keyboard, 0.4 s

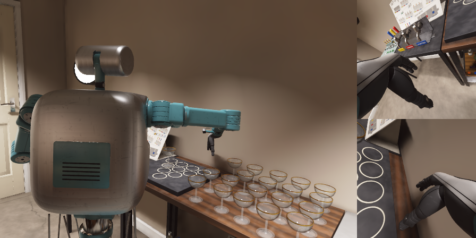R 213 422 1429, 0 100 0, -7 0 100, 96, tips 15 -10 124, 21 104 125, 4 103 126. L -425 463 1235, 0 100 0, 3 0 -100, 88, tips 15 5 124, 21 -98 125, 4 -98 125. Base. Camera 555, 1 16 99, 100 -4 0

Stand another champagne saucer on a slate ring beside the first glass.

R> d78 f3 s46 e1
